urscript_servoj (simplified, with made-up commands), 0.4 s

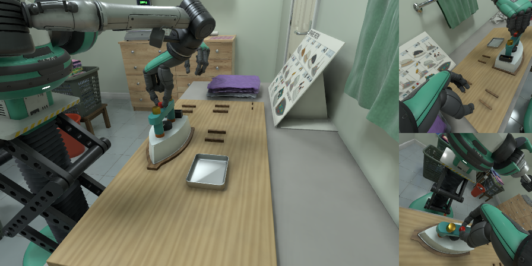R joints 105 18 -98 73 -44 96 76, 444 -10 155, -4 1 -100, -94 35 4, 1, tips 15 35 124, 17 59 125, 7 44 72, -10 40 64, -21 39 58. L joints 129 92 -119 113 110 -56 -9, 452 312 155, -13 -23 -96, -87 49 0, 36, tips 15 -21 125, 24 -73 126, 7 -72 126, -10 -40 66, -21 -39 59. Torso joints 219. Base. Camera 669 -533 364, -21 85 -48, 98 21 -4
right: servoj([1.8388, 0.3168, -1.7106, 1.2773, -0.7749, 1.6832, 1.3234])
right: rq_move(252)
right: set_thumb([0.015, 0.035, 0.124])
right: set_index([0.017, 0.059, 0.125])
right: set_middle([0.007, 0.044, 0.072])
right: set_ring([-0.010, 0.040, 0.064])
right: set_little([-0.021, 0.039, 0.058])
left: servoj([2.2515, 1.6004, -2.0782, 1.9726, 1.9229, -0.9852, -0.1540])
left: rq_move(159)
left: set_thumb([0.015, -0.021, 0.125])
left: set_index([0.024, -0.073, 0.126])
left: set_middle([0.007, -0.072, 0.126])
left: set_ring([-0.010, -0.040, 0.066])
left: set_little([-0.021, -0.039, 0.059])
set_torso([0.219])
set_base([0.000, 0.000, 0.0000])

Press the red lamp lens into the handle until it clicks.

right: servoj([1.8347, 0.3155, -1.7125, 1.2749, -0.7778, 1.6812, 1.3202])
right: rq_move(255)
right: set_thumb([0.021, 0.072, 0.104])
right: set_index([0.024, 0.022, 0.103])
right: set_middle([0.007, 0.044, 0.068])
right: set_ring([-0.010, 0.040, 0.060])
right: set_little([-0.020, 0.040, 0.055])
left: rq_move(158)
left: set_index([0.024, -0.073, 0.125])
left: set_little([-0.021, -0.039, 0.060])
set_base([0.000, 0.000, -0.0002])
